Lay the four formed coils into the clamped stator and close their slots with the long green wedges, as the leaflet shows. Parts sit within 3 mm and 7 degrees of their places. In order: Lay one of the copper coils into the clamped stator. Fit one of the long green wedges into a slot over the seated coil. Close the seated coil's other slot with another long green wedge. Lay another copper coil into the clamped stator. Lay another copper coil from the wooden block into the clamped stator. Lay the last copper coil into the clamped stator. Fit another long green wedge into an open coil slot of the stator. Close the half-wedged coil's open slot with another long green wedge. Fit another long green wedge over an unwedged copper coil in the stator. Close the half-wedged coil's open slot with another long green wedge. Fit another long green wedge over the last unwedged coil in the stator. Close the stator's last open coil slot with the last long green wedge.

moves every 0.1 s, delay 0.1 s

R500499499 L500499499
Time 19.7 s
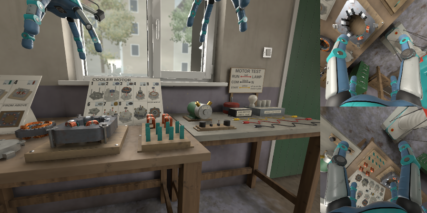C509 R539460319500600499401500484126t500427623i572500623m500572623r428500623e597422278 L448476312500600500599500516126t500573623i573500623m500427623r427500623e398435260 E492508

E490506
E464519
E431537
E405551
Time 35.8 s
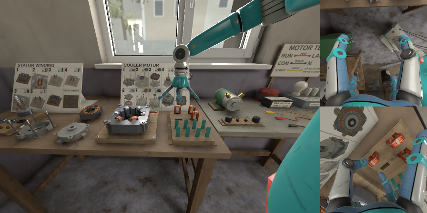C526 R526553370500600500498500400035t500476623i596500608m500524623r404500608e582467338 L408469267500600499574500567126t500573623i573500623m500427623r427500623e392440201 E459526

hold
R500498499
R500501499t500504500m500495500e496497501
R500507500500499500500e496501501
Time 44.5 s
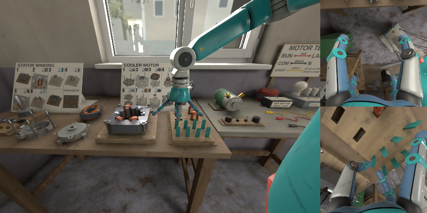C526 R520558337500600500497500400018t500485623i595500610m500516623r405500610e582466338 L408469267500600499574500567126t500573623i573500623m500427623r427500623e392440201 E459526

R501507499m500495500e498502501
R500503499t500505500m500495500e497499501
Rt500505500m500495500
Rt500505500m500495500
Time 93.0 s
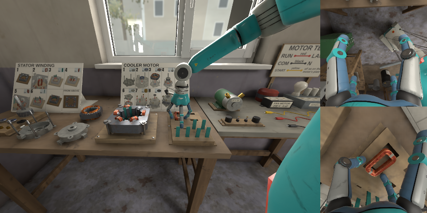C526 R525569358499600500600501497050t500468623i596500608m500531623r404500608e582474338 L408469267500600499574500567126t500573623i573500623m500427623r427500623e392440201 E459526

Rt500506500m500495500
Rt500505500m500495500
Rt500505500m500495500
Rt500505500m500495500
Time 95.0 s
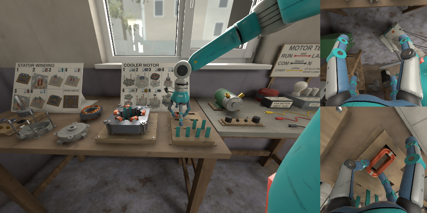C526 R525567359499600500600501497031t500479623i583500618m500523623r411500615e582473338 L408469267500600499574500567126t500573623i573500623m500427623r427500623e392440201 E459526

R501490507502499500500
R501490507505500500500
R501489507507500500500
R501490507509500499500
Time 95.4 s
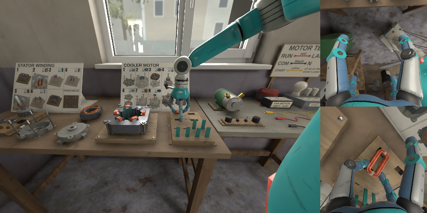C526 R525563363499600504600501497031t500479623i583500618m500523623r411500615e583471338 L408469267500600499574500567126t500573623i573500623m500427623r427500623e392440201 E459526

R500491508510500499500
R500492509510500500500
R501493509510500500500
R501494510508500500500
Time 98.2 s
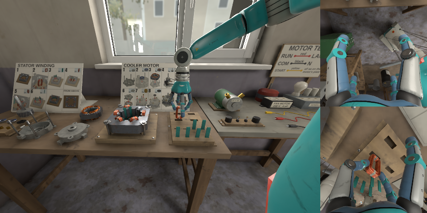C526 R525556356499600490600500497031t500479623i583500618m500523623r411500615e585468337 L408469267500600499574500567126t500573623i573500623m500427623r427500623e392440201 E459526

R500504501495500501500
R500505501496500501500
R501504500498499500500
R501503499499500500500
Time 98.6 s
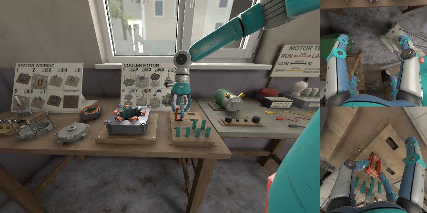C526 R525559356498599485600501497031t500479623i583500618m500523623r411500615e584469338 L408469267500600499574500567126t500573623i573500623m500427623r427500623e392440201 E459526

R501503499
R501503500
R501502500
R500501499
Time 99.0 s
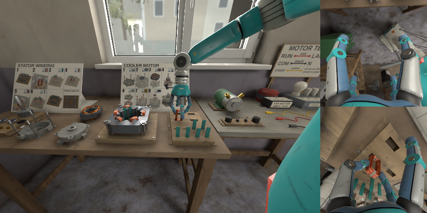C526 R525561356498599485600501497031t500479623i583500618m500523623r411500615e583471338 L408469267500600499574500567126t500573623i573500623m500427623r427500623e392440201 E459526

hold
hold
hold
R501500499500499500500
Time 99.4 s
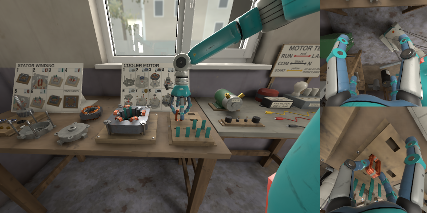C526 R525561356498599485600501497031t500479623i583500618m500523623r411500615e583471338 L408469267500600499574500567126t500573623i573500623m500427623r427500623e392440201 E459526

R501502499
R501503499
R501503500
hold
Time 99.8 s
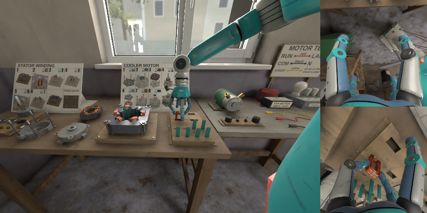C526 R525563356499599485600501498031t500479623i583500618m500523623r411500615e582472338 L408469267500600499574500567126t500573623i573500623m500427623r427500623e392440201 E459526

hold
hold
R500499499t500502500m500496499
R500500499t500501500m500499500
Rt500499500m500502500
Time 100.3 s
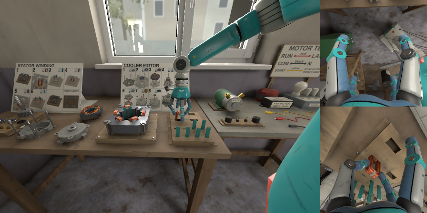C526 R525563356499599485600501498031t500479623i583500618m500523623r411500615e582472338 L408469267500600499574500567126t500573623i573500623m500427623r427500623e392440201 E459526

Rt500497500m500503500
Rt500496500m500504500
R501498500t500493500i504500498m500506500r498500498
R501491500i508500495m500504500r495500496
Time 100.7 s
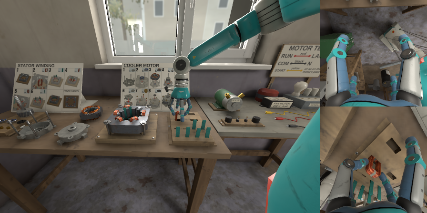C526 R525563356499599485600501498038t500475624i583500618m500527623r411500615e582472338 L408469267500600499574500567126t500573623i573500623m500427623r427500623e392440201 E459526

R500484499i509500494r496500497
R500481499500504500500i508500494
R500481499500509500500i506500495r496500497
R500486499501520499500r496500497
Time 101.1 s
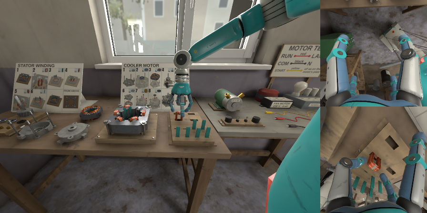C526 R525557356498599485600501494046t500470624i593500611m500530623r408500612e584470338 L408469267500600499574500567126t500573623i573500623m500427623r427500623e392440201 E459526

R501493498502531497500
R501497498502536497500e501493499
R500497499503537497500i502500498r498500498
R500497499503537497500r499500499
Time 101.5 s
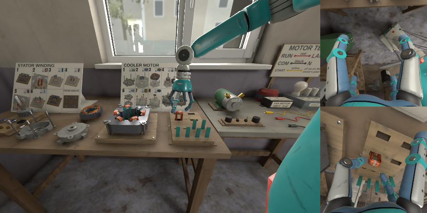C526 R525555356496599489587498450046t500470624i595500610m500530623r405500609e586466337 L408469267500600499574500567126t500573623i573500623m500427623r427500623e392440201 E459526

R501497498502537497500
R501498498502537497500
R500498498503537497500
R500497499503537497500
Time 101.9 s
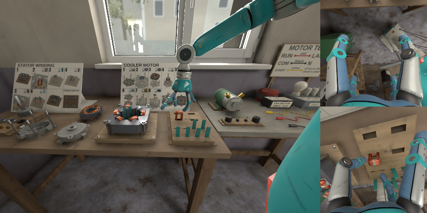C526 R525554355497600496540498409046t500470624i595500610m500530623r404500609e586464336 L408469267500600499574500567126t500573623i573500623m500427623r427500623e392440201 E459526

R500497499502535497500
R500498499502527498500
R500498498501518499500
R501498499501509499500
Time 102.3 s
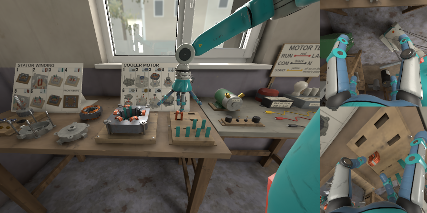C526 R525553355500600500500500400046t500470624i595500610m500530623r404500609e586464336 L408469267500600499574500567126t500573623i573500623m500427623r427500623e392440201 E459526

hold
R501499499500500500500
hold
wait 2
R501506500t500506500m500495500
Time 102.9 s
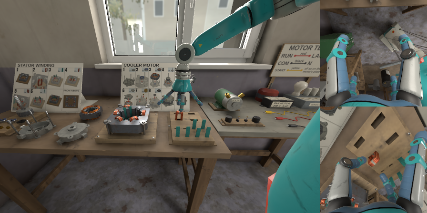C526 R525553355500600500498500400046t500470624i595500610m500530623r404500609e586464336 L408469267500600499574500567126t500573623i573500623m500427623r427500623e392440201 E459526

R501512500e495503502
R501513500t500506500m500495500
R500510500500501500500t500506500m500495500
R501507499t500506500m500495500
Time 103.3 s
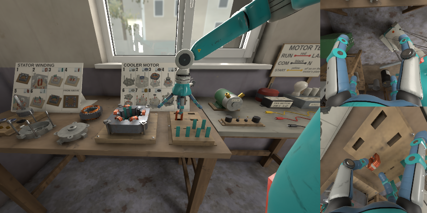C526 R525558355500600500498500400035t500477624i595500610m500525623r404500609e584465337 L408469267500600499574500567126t500573623i573500623m500427623r427500623e392440201 E459526

Rt500506500m500495500
R500500499t500506500m500495500
Rt500506500m500495500
Rt500506500m500495500
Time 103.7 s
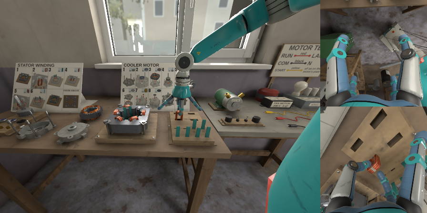C526 R525560355500600500497500400022t500484624i595500610m500520623r404500609e583466337 L408469267500600499574500567126t500573623i573500623m500427623r427500623e392440201 E459526

Rt500506500m500494500
Rt500506500m500494500
Rt500506500m500494500
Rt500502499m500498499
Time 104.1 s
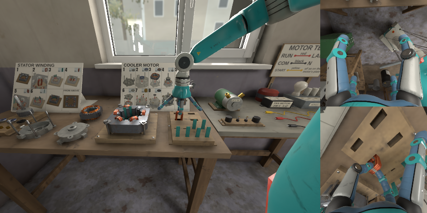C526 R525560355500600500497500400011t500490624i595500610m500514624r404500609e583466337 L408469267500600499574500567126t500573623i573500623m500427623r427500623e392440201 E459526

Rt500511492i500500499m500483490r502500502
R501498500t500520485i498500502m500470478r505500504
R501496500t500526479i495500504m500464469
R500488499i494500504m500465470r505500504
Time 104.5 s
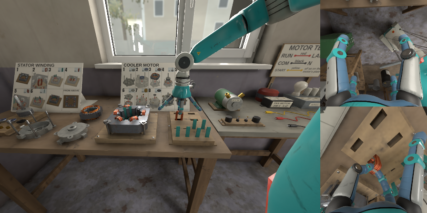C526 R526560355500600500497500400007t500492622i593500612m500513623r407500611e583466337 L408469267500600499574500567126t500573623i573500623m500427623r427500623e392440201 E459526

R500478499t500524481i494500504r505500504
R499463500500502500500i494500504r505500504
R495451500500506500500i494500504r506500504
R478451499500511501500i494500503r506500504
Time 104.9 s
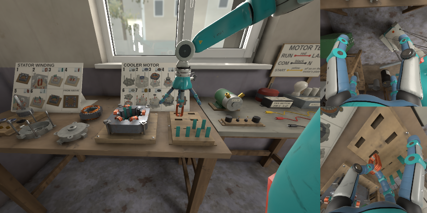C526 R525548355500600500495500400006t500493622i586500617m500513623r412500615e586462336 L408469267500600499574500567126t500573623i573500623m500427623r427500623e392440201 E459526

R458460498500514500500i494500503
R443477497500516500500i495500502r505500503e454495511
R435492497500516500500i495500503r503500502
R433498497500516500500
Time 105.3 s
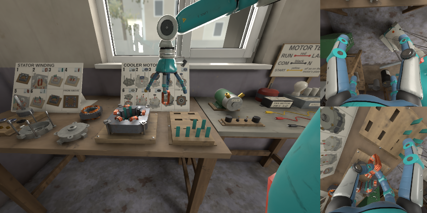C526 R505535355500600500473500404006t500493622i579500620m500513623r418500619e576458338 L408469267500600499574500567126t500573623i573500623m500427623r427500623e392440201 E459526

R435500497500516500500
R442508497500514501500
R453517497500512501500t500523482r499500499
R474520499500508500500
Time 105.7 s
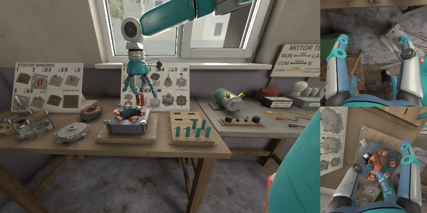C526 R478538353500600499452500412006t500493622i576500622m500513623r419500620e549462339 L408469267500600499574500567126t500573623i573500623m500427623r427500623e393440201 E459526

R491517499501503500500
R500509499i501500499m500465470r502500501
hold
R501498500500500501500
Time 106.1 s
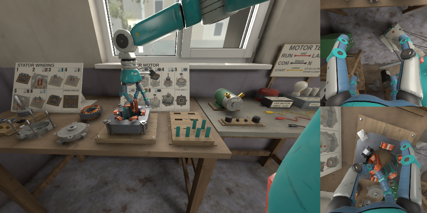C526 R474544353500600500448500415006t500493622i576500622m500513623r420500620e541468338 L408469267500600499574500567126t500573623i573500623m500427623r427500623e392440201 E459526

Ri499500500r502500501
R501499500
R501505500499500500500
R502511501498500501500
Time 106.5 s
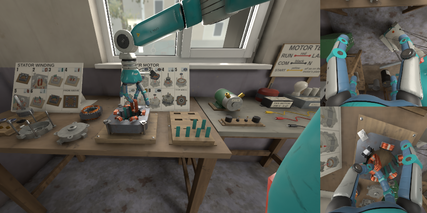C526 R474544353500600500448500415006t500493622i575500622m500513623r421500621e541468338 L408469267500600499574500567126t500573623i573500623m500427623r427500623e392440201 E459526

R502517502497500501500
R503520503497501501500
R504516504498500501500
R506510507499500501500
